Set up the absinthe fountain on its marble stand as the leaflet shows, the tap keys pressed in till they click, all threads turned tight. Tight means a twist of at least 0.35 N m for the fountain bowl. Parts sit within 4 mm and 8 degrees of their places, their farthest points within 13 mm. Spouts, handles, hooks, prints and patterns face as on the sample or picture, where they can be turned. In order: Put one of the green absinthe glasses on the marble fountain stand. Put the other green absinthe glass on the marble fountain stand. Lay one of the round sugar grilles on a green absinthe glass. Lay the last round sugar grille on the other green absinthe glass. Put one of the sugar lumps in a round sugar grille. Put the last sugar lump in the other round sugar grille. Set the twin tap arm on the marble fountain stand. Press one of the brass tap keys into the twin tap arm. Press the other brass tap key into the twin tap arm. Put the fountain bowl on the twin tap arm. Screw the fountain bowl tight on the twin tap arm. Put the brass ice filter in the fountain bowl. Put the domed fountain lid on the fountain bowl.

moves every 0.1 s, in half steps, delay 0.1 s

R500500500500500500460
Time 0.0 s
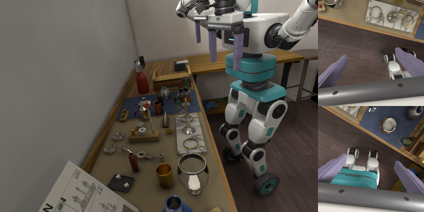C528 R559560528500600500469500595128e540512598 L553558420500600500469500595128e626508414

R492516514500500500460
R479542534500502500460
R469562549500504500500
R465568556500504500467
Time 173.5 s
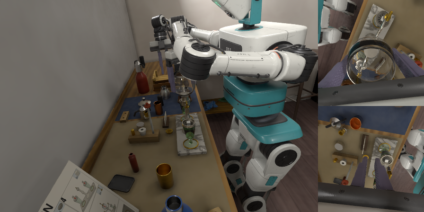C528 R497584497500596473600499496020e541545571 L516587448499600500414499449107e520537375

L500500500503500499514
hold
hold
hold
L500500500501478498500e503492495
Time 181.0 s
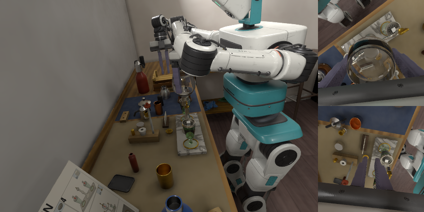C528 R497584497499596473600499496020e541545571 L516587448500600499450499413108e521535375

L500500500505522498500
L500500500505518498500
L500500500505512498500
L500500500505510498500
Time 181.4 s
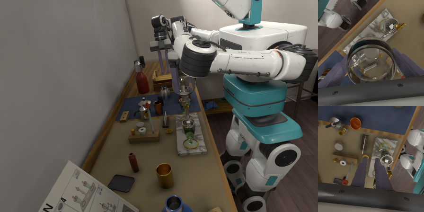C528 R497584497499596473600499496020e541545571 L516587448500600499440499420108e521536376

L500500500505512498500
L500500500505512498500
L500500500505512498500
L500500500505512498500e502500492
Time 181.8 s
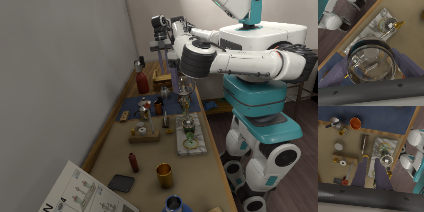C528 R497584497499596473600499496020e541545571 L516587448500600499436499423108e520536376

L500500500500496500500
L500500500500494500500
hold
hold
hold
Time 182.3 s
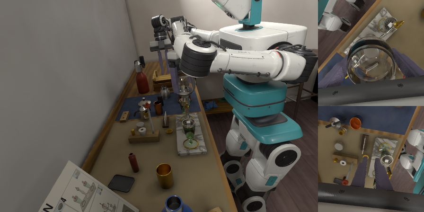C528 R497584497500596473600499496020e541545571 L516587448500600499435499424108e521535376

L500500500500504500500e501494498
L500500500500512500500e505484496
hold
L500500500500510500500
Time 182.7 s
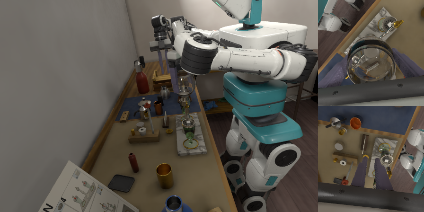C528 R497584497499596473600499496020e541545571 L516587448500600499433499425108e521534375

hold
hold
L500500500500508500521
hold
hold
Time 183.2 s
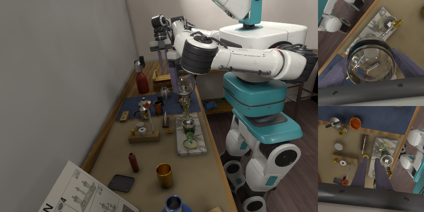C528 R497584497500596473600499496020e541545571 L516587448500600499433499426108e521533375

hold
L500500500500502500500
hold
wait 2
R491516543507492499506 L500466500
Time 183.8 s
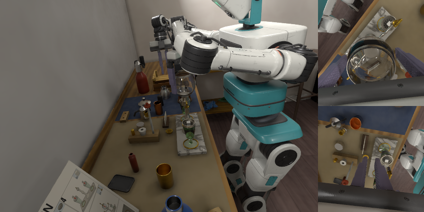C528 R497584497499596473600499496020e541545571 L516587448500600499431499428128e521533375

R481532585516484500500 L497428496e517450502
R478538604518480501500 L489410494500498500500e527430501
R478536604519480503500 L475408487500494500500e532428499
R477538606520480502500 L448430470500488500500e527448492
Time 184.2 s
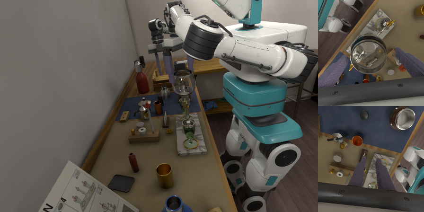C528 R493590515502599483600500508026e544547573 L514571447499600499431499427128e525524376

R475538605520480502500 L423458454500482500500e514478487
R473538604520480504500 L410482447500478500500e503500486
R473538604519480506500 L409494446500478500500e498510492
R475536605519480506500 L409500446500478500500e495512497
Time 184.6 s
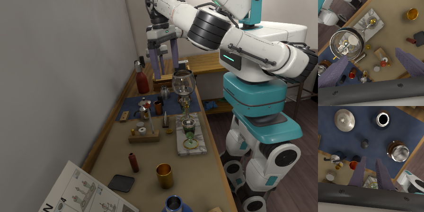C528 R488599538501600498597499524026e549550576 L497563437500600499442499418128e528518373

R473536606519480506500 L407502445499478502500e493510505
R472536603519480508500 L405502444499478502500e491508516
R473536604519478508500 L408502448499478502500
R473536606518478510500 L413502451499480502500
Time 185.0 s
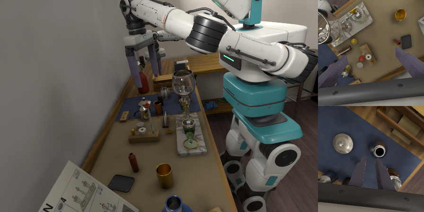C528 R482607561496599511592500538026e554552579 L477563425501600500457500410128e527520375

R472536603518480510500 L424502456499482502500
R472536603519480510500 L454502475
R470534602518480512500 L486500492496496503500
R471536600516480513500
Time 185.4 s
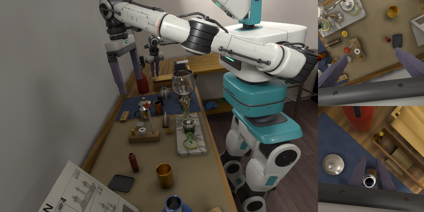C528 R476614582488597522586499551026e558554580 L464563417501600500467500406128e525523383

R471538596516480513500 L499500502499500502500
R476542578514480512500
R480542553512484511500
R488526527507490508500
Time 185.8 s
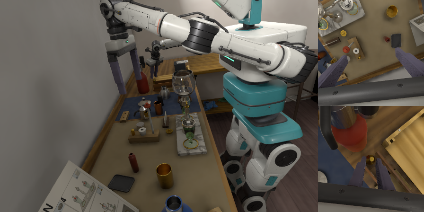C528 R470624604475592530576500565026e562556582 L463563417500600499467499405128e525523384

R495508509
hold
hold
hold
R500520496
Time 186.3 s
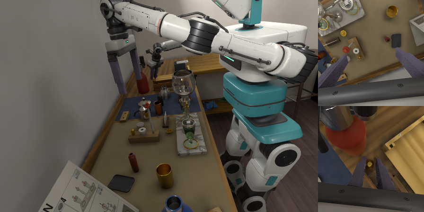C528 R469627606472591531574500567026e563557582 L464563417500600499467499405128e525523384

R499536493
R498536495
R498528499
R500516500
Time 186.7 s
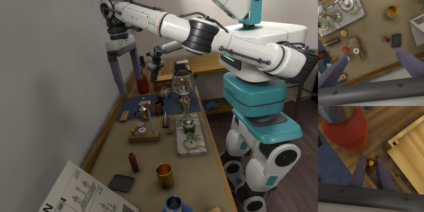C528 R469633605472591531574500567026e562558582 L463563417500600499467499405128e525523384

R500504500
hold
R500500500500502500496
hold
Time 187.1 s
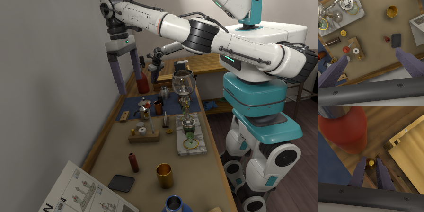C528 R469635605472591531574500567026e562558581 L464563417500600499467499405128e525523384

hold
R500500500500500500496
hold
R500500500500498500496
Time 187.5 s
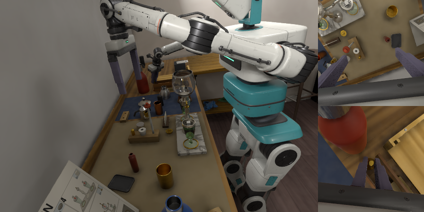C528 R469635606472591531575500566018e562558581 L464563417500600499467499406128e525523384

hold
R500500500500500500496
hold
R500500500500500500496
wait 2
R500464500
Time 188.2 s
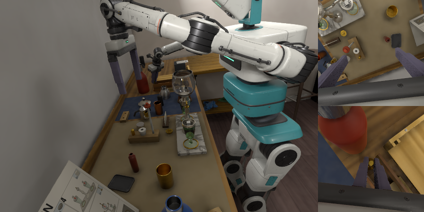C528 R469635605472591531574500567015e562558581 L464563417500600499467499406128e525523384

R501428498
R501406489501498498500
R502402476501494498500
R502410454500486500500 L500500500
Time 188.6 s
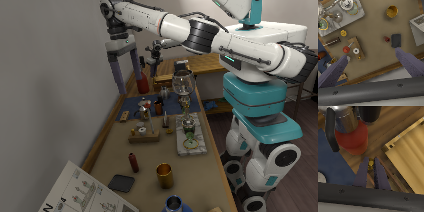C528 R469618604471591531573500568015e563557582 L464563417500600499467499405128e525523384

R504424429500476500500
R505436414500472500500
R507446406500470500500
R508454402500468500500
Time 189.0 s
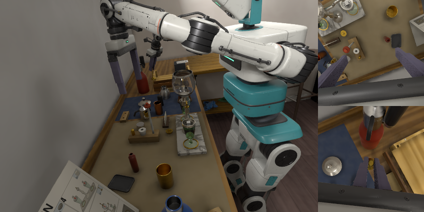C528 R470602588466590526560500580015e566555583 L464563417500600499467499406128e525523384

R507456399498468499500
R507454399498468499500e488486496
R507454399498468499500e483484493
R509456398498468499500e481486492
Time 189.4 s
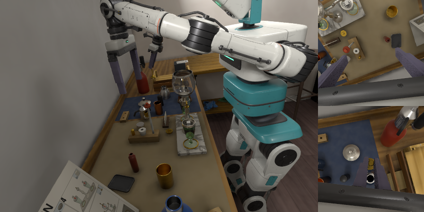C528 R472591565461590517539500592015e565553582 L464563417500600499467499405128e525522383

R512454402500468500500
R515452401500468500500
R517454400498468499500
R519454401498468499500
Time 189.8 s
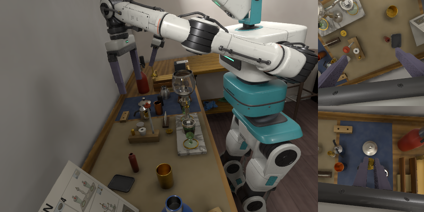C528 R475581543458590507515500599015e560550581 L464563417500600499467499406128e525523383

R521452402500468500500
R523452403500468500500
R526454405498466499500e464472478
R531454405498466499500e466464475
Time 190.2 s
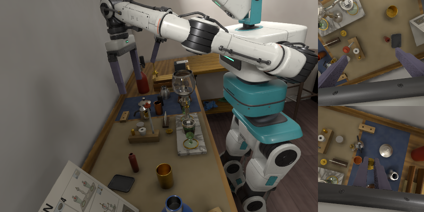C528 R480571521458591496490500599015e551545577 L464563417500600499467499406128e525523383

R532452406500468500500
R534454407500468500500
R537454406498468499500
R540452408498468499500
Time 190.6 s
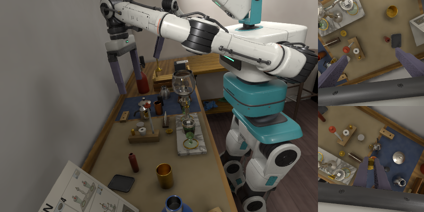C528 R487561503460591487468499595015e543537570 L464563417500600499467499406128e525523384

R541452411500468500500
R542454409500468500500e468456453
R544454410498468499500
R546452411498468499500
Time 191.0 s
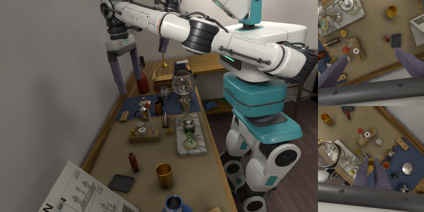C528 R497550480465591477443499582015e535529560 L464563417500600499467499406128e525523384

R548454412500468500500
R546456411499468502500
R546458411497468501500
R545470417498466499500e483472443
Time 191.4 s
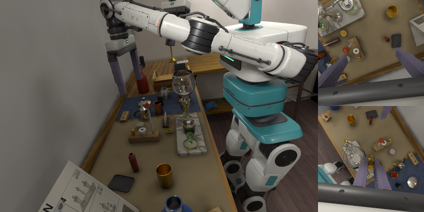C528 R508539460472591469425499566015e528520547 L464563417500600499467499406128e525523384

R539492428498464499500e484486455
R525528454500468500500
R510554482499474502500
R503540499498486499500
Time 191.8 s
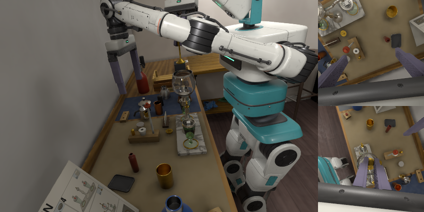C528 R515541447481591463411499545015e524517536 L464563417500600499467499405128e525522383

R501514503
R501502498500500500500
hold
R499502502
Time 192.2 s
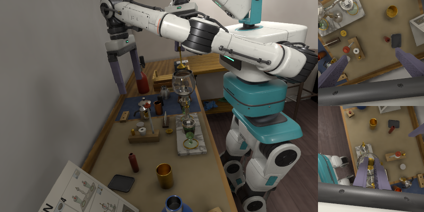C528 R515545447483591462409500541015e522521538 L464563417500600499467499405128e525523383

R501522503
R503546504
R503562504
R502572501e497530519
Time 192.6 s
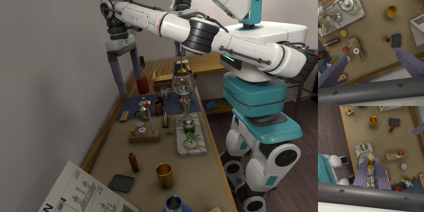C528 R516552447482591462409500542015e522524540 L464563417500600499467499406128e525523383

R500576500
R500576500
R499570502
R500562500
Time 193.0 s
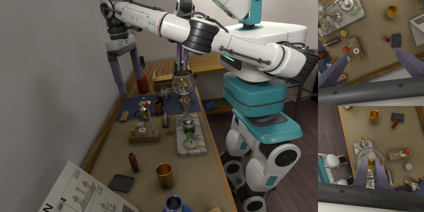C528 R516569448483591462409500541015e520532544 L464563417500600499467499406128e525523383

R500544500
R500524500
hold
R500502500
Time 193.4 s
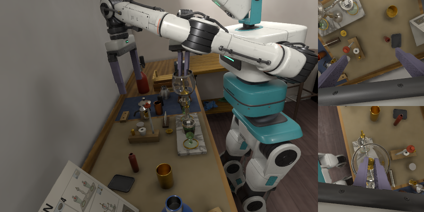C528 R516577448483591462409500541015e519537545 L464563417500600499467499405128e525523383

hold
hold
R500500500500500500511
hold
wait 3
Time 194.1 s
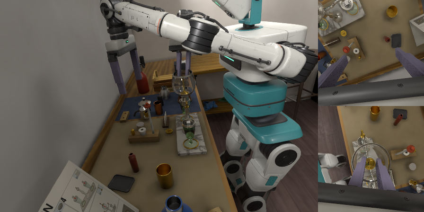C528 R516577448483591462409500541026e519537545 L464563417500600499467499406128e525523383

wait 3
R500466500
R497434505502502501500e508462493
R482440529504512497500e516468509
R463468555506522497500e521486525
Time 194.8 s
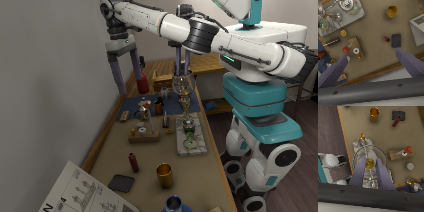C528 R515570448482591462409500542026e520533544 L463563417500600499467499405128e525523384

R452506572507528495500e522508539
R448538579507532495520e523526546
R447554581507532495500e524534547
R449558582508532493500e526530544
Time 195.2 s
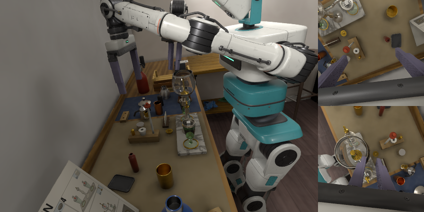C528 R507568460479593469418501557026e525534552 L464563417500600499467499406128e525523383

R450556580508532493500
R448556579507532495500
R448556579507532495500
R449556577507532492500
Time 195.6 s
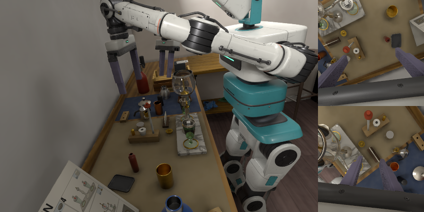C528 R494583480478596481437501577046e531541562 L464563417500600499467499405128e525523383

R451556578507532492500
R451556578506532494500
R451554578506532494500
R451554578504532493500
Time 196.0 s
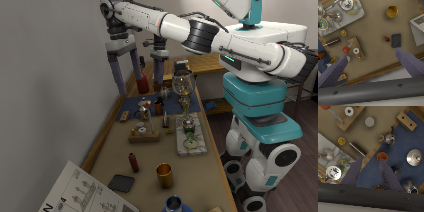C528 R483595498480598490458500591046e535548567 L464563417500600499467499405128e525523383

R451556578502532492500e506514506
R452556576502532492500e504510505
R452554576504532493500
R452554576502530492500
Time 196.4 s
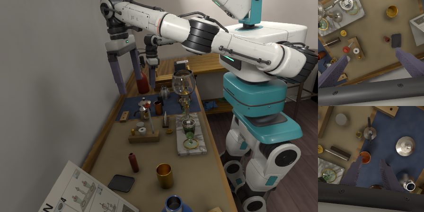C528 R472608515486599497481501598046e537551568 L464563417500600499467499406128e525522383

R452556576500530491500
R452554576502532492500
R451554574502532492500
R452554572499532493500
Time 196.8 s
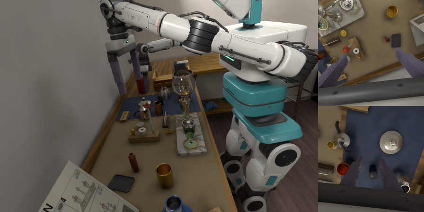C528 R461620533493600500506500600046e534555566 L464563417500600499467499405128e525522383

R452554572499530493500
R455550567499528493500
R470530538499518497500
R488508509
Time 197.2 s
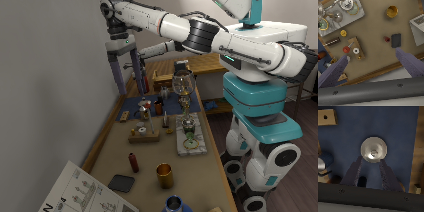C528 R451632549500600500529500596046e526560558 L464563417500600499467499405128e525522383

hold
hold
hold
hold
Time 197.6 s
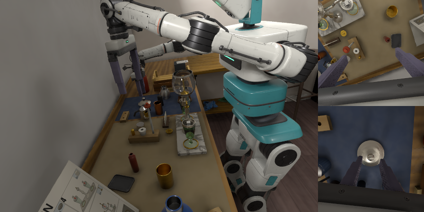C528 R450634550500600500531500595046e525560557 L464563417500600499467499406128e525522383

hold
R498498499
hold
hold
hold
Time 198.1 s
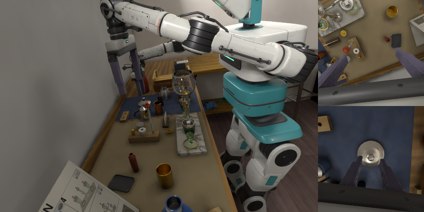C528 R450633550500600500531500595046e525560556 L464563417500600499467499405128e525522383

R502518501
R501534498500500500497
R500540500
R500536500
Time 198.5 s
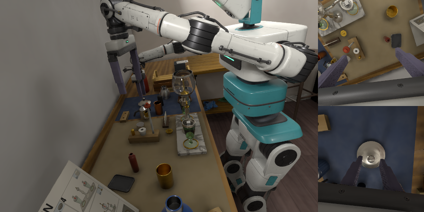C528 R450637550500600500531500595046e525562556 L464563417500600499467499406128e525522383

R500530500500500500489
R500522500
R500512500
hold
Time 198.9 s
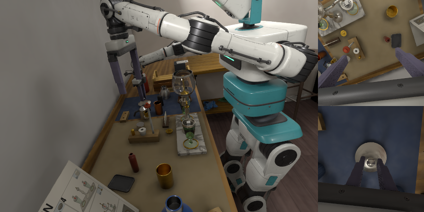C528 R450644550500600500531500595032e524565555 L464563417500600499467499406128e525522383

hold
R500498500500500500468
hold
hold
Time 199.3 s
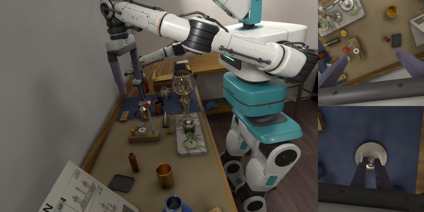C528 R450644550500600500531500595020e524565555 L464563417500600499467499405128e525522383

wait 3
R500460500500508500500
R500420500500518500500
R500400500500522500500
R503396499500524500500
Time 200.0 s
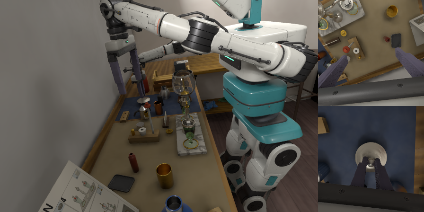C528 R450635550500600500537500593020e525561556 L463563417500600499467499405128e524522383

R501396498498524499500
R500396500499522497500
R500396500501522498500
R500396500500524500500
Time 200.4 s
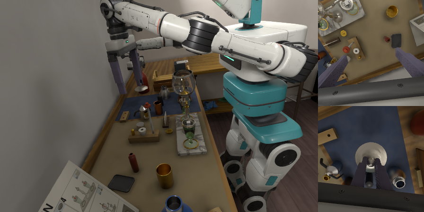C528 R450612550500600500553500585020e524552556 L464563417500600499467499405128e525522383

R500398500500524500500
R501398498500522500500
R502396496500522500500
R504398493500524500500
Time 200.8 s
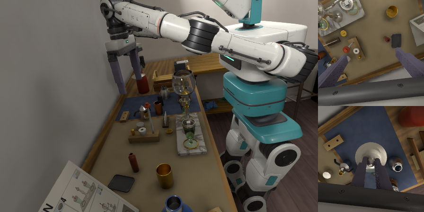C528 R450589550500600500568500574020e522542552 L464563417500600499467499406128e525522383

R514406478501528498500
R526416460503530499500
R538436439502530501500e524466515
R548460424500530500500e533472527
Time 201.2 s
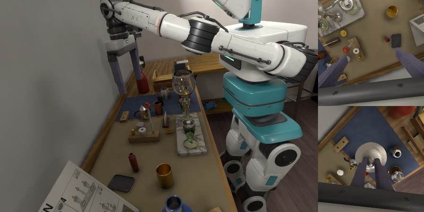C528 R452570546500600500580500560020e522531546 L464563417500600499467499406128e525522383

R556480417498528499500e532478529
R558490413496526498500e531474523
R557492411496526498500e530464512
R557494411498526499500e529456502
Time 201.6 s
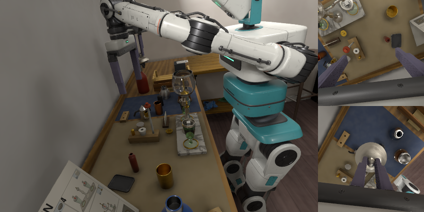C528 R465561527499600501592500539020e529525552 L464563417500600499467499406128e525523384

R557494411498526499500e522460496
R557492411496526498500e514470491
R556492410496524498500e506476485
R556494410498524499500e502478479
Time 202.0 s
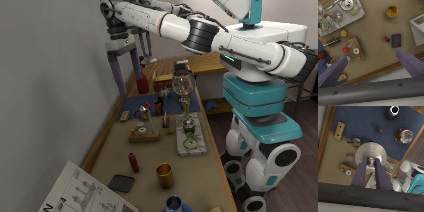C528 R478559508500600501598500519020e534516551 L464563417500600499467499405128e525522383

R557492411498526499500e500476475
R556492412498526499500e500472470
R556492412498526499500e501470464
R556492412498526499500e501468460
